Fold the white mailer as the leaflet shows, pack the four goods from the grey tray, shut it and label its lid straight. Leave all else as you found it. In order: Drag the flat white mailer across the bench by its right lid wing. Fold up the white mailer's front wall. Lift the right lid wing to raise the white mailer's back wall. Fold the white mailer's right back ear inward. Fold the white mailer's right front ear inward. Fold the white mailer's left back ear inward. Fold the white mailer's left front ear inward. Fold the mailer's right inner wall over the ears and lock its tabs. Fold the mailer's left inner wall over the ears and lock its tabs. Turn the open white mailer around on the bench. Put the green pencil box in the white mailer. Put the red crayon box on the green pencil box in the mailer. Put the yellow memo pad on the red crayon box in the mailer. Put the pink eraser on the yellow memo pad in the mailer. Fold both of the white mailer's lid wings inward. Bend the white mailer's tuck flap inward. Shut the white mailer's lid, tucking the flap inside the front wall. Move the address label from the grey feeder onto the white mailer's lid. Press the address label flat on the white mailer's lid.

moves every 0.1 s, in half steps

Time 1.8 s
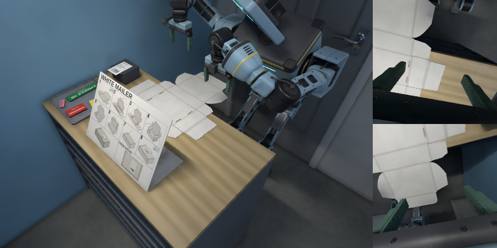C545 R493657545499600499430500572110e504619620 L532670474500600500570500429110e584646427

hold
R500496500 L500494500
R501484501e497490500 L500482500e497494506
R501466501e496476501 L501468501e499480507
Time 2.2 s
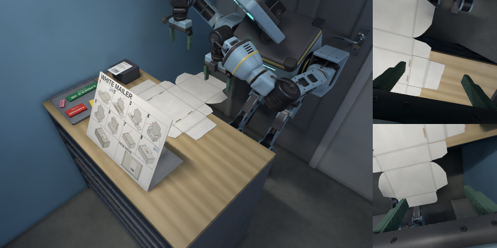C545 R493655545499600499430500572110e504619620 L532667474500600500570500429110e584645428

R500454500499500501500e499464501 L501456501499500501500e502462507
R500448500e503458500 L500448500e503452508
R500452500e503458500 L500452500e504454507
R500458500e503458500 L500456500e503456506
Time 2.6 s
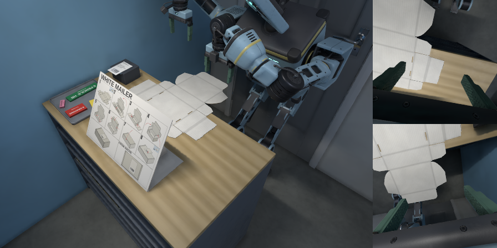C545 R493645546499600499430500572110e504610620 L532657475500600499570500429110e585636430

R500458500e503458500 L500458500e503458506
R500460500e503458500 L500460500e504460504
R500460500e503458500 L500460500e504460504
R500462500e503458500 L500462500e504462504
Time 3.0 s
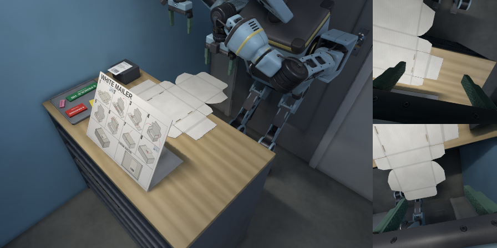C545 R493635546499600499430500572110e505600620 L532647475500600499570500429110e586627431

R499466499e503458500 L500466500e504464504
R499476499e500462500 L499476499e506470503
R499490499501500499500e497478500 L499492499501500499500e504484501
hold
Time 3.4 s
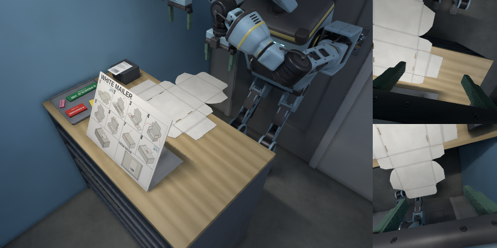C545 R493631545500600500430500572110e505593620 L532643475500600500570500429110e587620431

hold
L500496500
hold
hold
B500501499
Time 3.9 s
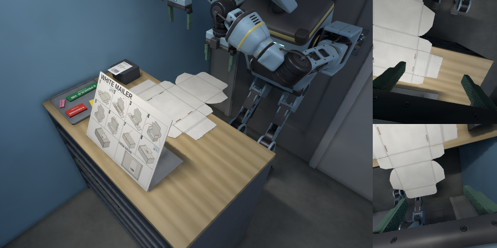C545 R493631545500600499430500572110e505593620 L532643474500600500570500429110e587621431

B500504497
B500507495
B499511492
B499514489
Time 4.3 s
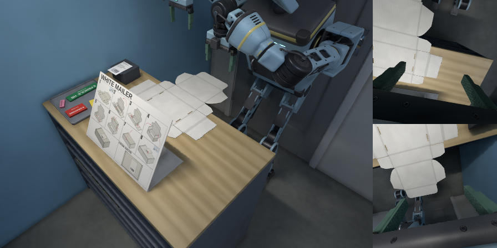C545 R495631545500600499431500573110e508593620 L533643474500600500569500428110e587621430

B500517487
B500520485
B499523483
B499525481
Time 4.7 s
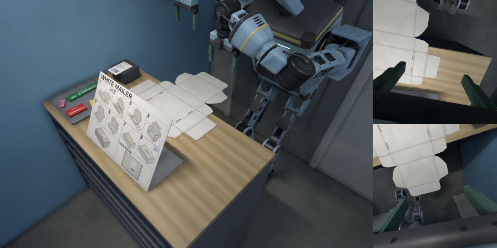C545 R500631545500600499434500575110e518593619 L536643472500600500566500425110e588621425

B499528480
B499530478
B500532476
B500533475
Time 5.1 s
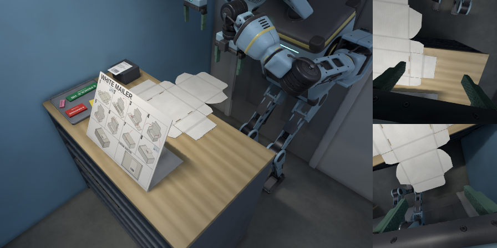C545 R511630543499600499440500580110e533593616 L541643468500600500561500420110e590621418

B499535473
B499536472
B499537472
B500539472
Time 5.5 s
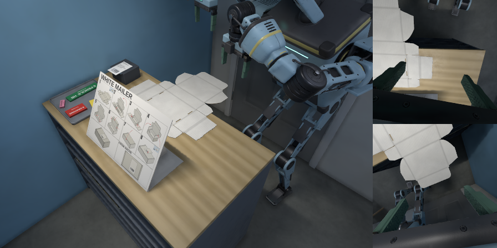C545 R521630541499600499446500584110e551593612 L546643464500600500555500416110e591621410

B500539471
B499538471
B499538471
B499538472
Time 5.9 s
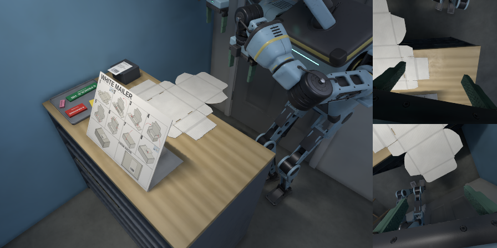C545 R535630537499600499455500589110e569593605 L552643458500600500546500411110e591621400

B499537472
B500537473
B500536473
B499533475
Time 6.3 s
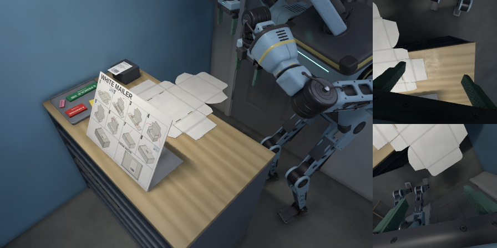C545 R545630533499600500462500592110e586593597 L556643452500600500539500408110e590621391

B499531476
B499530478
B499528479
B500525481
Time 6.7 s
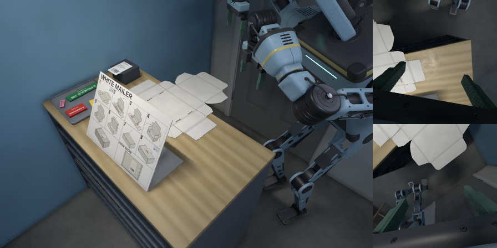C545 R556630528499600500469500595110e600593590 L560643447500600500532500405110e590621384

B500522483
B499520485
B499517488
B500514490
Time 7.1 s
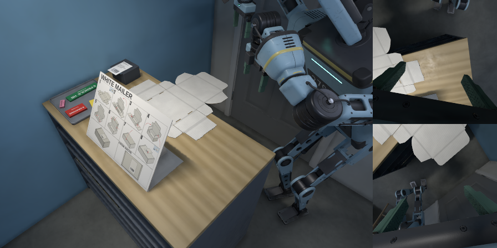C545 R561630524499600500474500596110e608593584 L562643443500600500527500404110e589621379

B500510492
B500507494
B500504497
hold
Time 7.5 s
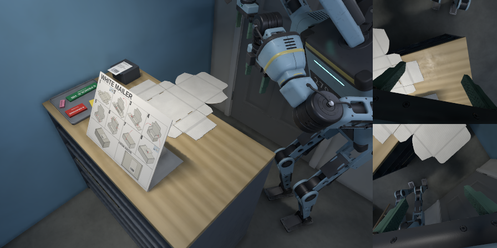C545 R563630523499600500475500597110e611593582 L562643442500600500525500403110e588621377

hold
hold
L469504478489524511500e508468486
L439508454479548521500e519438471
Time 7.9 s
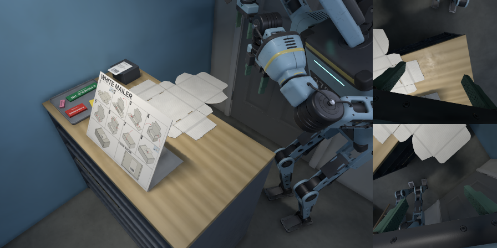C545 R563631523499600500475500597110e611593582 L560644441497600497518497402110e589618376

L427506443475556526500e522432471
L427506446475556526500e525440471
L427506449475556526500e519464471
L424506449473556527500e514492466
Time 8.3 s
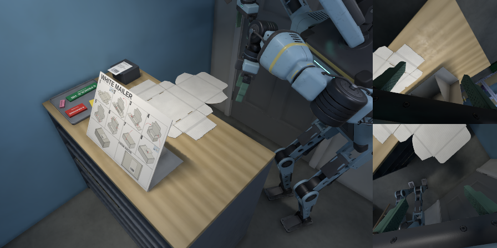C545 R563631523499600500475500597110e611593582 L544646428474595484478478405110e593606370

L426504450473558527500e511502463
L427506451475558526500e512510456
L426506453475556526500e509526453
L427506454475556526500e512528450
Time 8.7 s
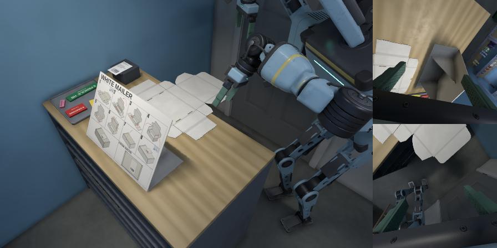C545 R563630523499600500475500597110e611593582 L527647417448584483448454428110e596609361

L429504456475558526500e518522447
L429504456475558526500e519522449
L430502457476556527500e519524452
L430504457476556527500e519532452
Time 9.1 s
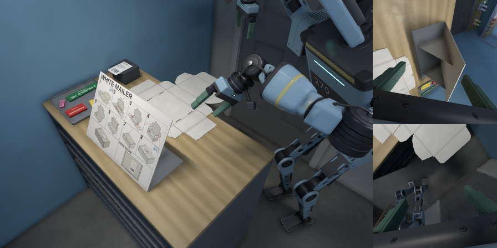C545 R563630523499600500475500597110e611593582 L511648408429570496435432466110e599614351

L430506457475558529500e519530457
L433504460476556527500
L440504464478552523500
L444504468479548521500
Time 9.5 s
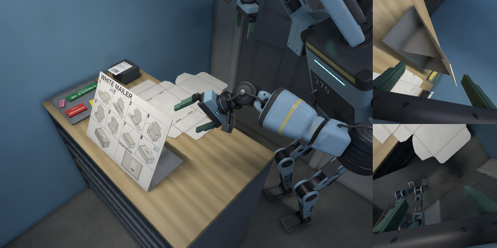C545 R563630523499600500475500597110e611593582 L497649399419557516444418507110e603620343

L450504471483542520500
L459502476486536517500
L464502479487530516500
L469502481489528514500
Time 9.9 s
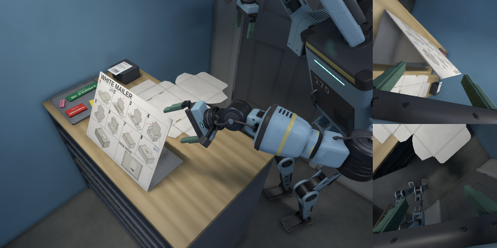C545 R563630523499600500475500597110e611593582 L488649394419550532458414529110e602625343

L467502479486530514500
L466502478486530514500
L467502479486530514500e472548540
L470502479486528514500e471542550
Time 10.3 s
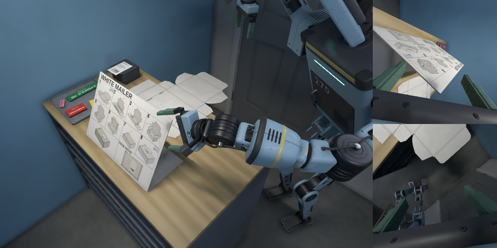C545 R563630523499600500475500597110e611593582 L481650389423545545475414544110e598634349

L481506488490520510500
L493504496
L499500499
hold
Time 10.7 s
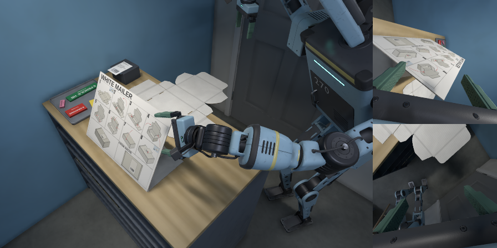C545 R563630523499600500475500597110e611593582 L478651387426544552485415551110e595637354

hold
hold
R500502497496502499500
R501502493490504499500
R501502490484506496500e506510508
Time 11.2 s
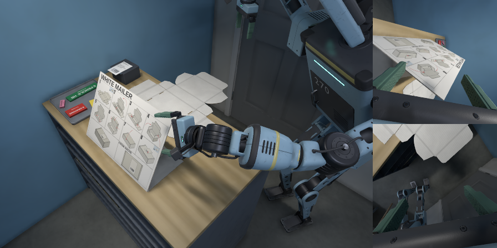C545 R563631522500600496477504597110e611594583 L478651387426544551485415551110e595637354

R500500486480508495500e509510508
R500500480474510495500e509516511
R498498476467512493500e510524515
R497494472463516492500e509528517
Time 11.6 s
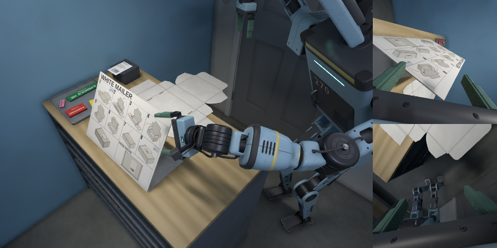C545 R563631518503597477485523596110e613597585 L478651387426544551485415551110e595637354

R494488469457518489500e507532518
R490482465453520488500e509536520
R485474463447522485500e509542520
R480466463442524482500e506548520
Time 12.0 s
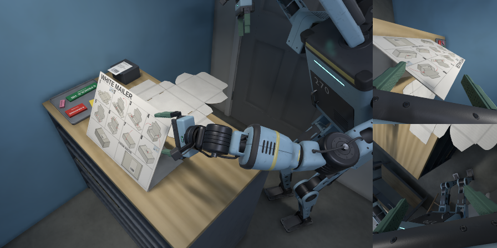C545 R561627511506582444502556583110e615605589 L478651387426544551485415551110e595637354

R474454466438526481500e504552518
R464446471435528478500e500556517
R456438477432528473500e495562514
R446432487429530470500e489562509
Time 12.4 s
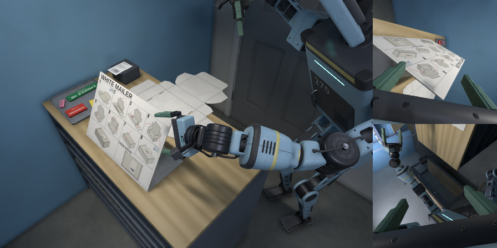C545 R555617505502550414525583549110e615617592 L478651387426544551485415551110e595637354

R435432498427530466500e490564507
R424430509426528459500
R411436520426526453500
R399450527426526447500e469562492
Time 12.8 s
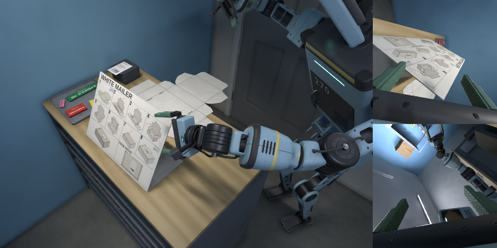C545 R537600507486492401558580485110e610632593 L478651387426544551485415551110e595637354

R387466530429522442500e466552486
R380484528431520436500e454550478
R373508519434516430500e453552474
R370534507440512427500e446546467
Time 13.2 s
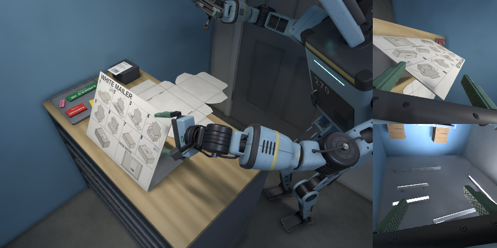C545 R512597514458457420580525445110e601643588 L478651387426544551485415551110e595637354

R371554489444506423500e441540460
R378574465451502419500e439532454
R390592438459498416500e437524450
R407608415466496414500e436516446
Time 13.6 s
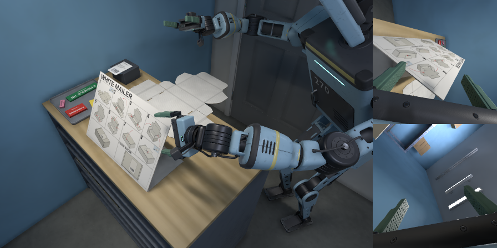C545 R485612507431463437572455447110e587650578 L478651387426544551485415551110e595637354

R427618398473492413500e437506441
R448628385480490408500e438494440
R469630383485490407500e441488437
R489630397493494410500e448480441
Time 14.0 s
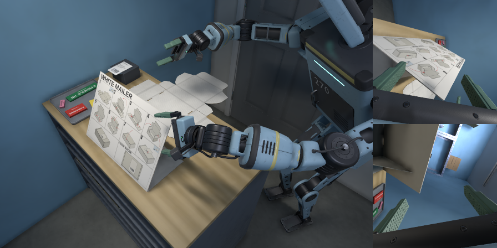C545 R472640483424503435528411464110e574649565 L478651387426544551485415551110e595637354

R505624424506498416500e457474447
R509610465517504428500e467470459
R511592494523508439500e476468468
R514578517528508449500e481474473
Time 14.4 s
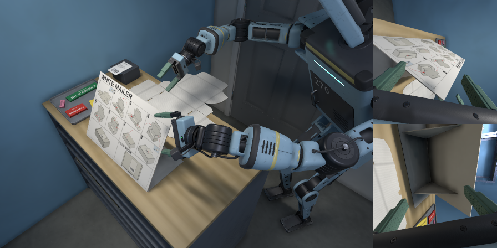C545 R473662473435543438481411459110e566643555 L478651387426544551485415551110e595637354

R519560527529506456500e486474478
R524552532529504456500e486472478
R530540535528504460500e486468480
R533530535526502461500e490472482
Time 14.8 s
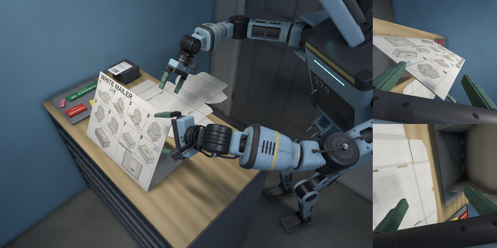C545 R479676479456577454448436442110e563637551 L478651387426544551485415551110e595637354

R534522536525502463500e491476480
R537514533522502466500e491476480
R539508532521502467500e493476485
R536500532518502470500e493476485
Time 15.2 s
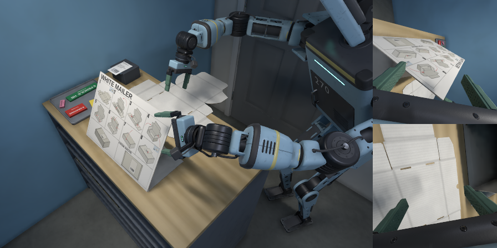C545 R487679486478592468434462435110e562632547 L478651387426543551486415551110e595637354

R536496529518502473500e494482486
R531486525515500476500e497478486
R531494525514500477500e496482487
R527486521511500480500e498480490
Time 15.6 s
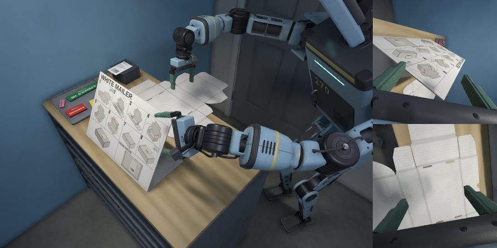C545 R494677492496598479428483432110e561627545 L478651387426544551486415551110e595637354

R526488519510500481500
R520486517508500486500
R517490514507500487500
R513490510507500490500
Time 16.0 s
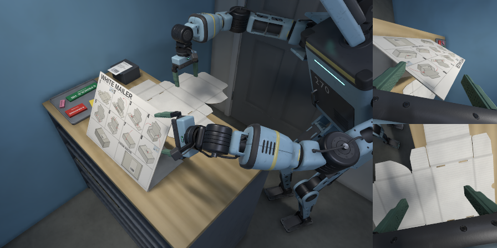C545 R499675495508599485427496431110e560625543 L478651387426544551485415551110e595637354

R510492507504500493500
R507496504501500496500
hold
hold
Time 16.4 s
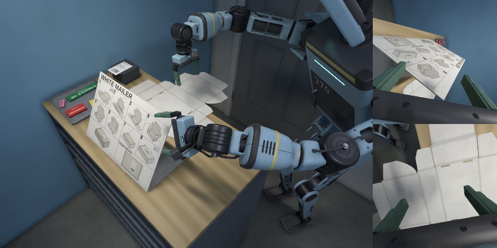C545 R501674497512598487427500431110e560625543 L478651387426544551485415551110e595637354

L503500503500500500495
L524504518
L549508536501500499500
L561510546503502497496
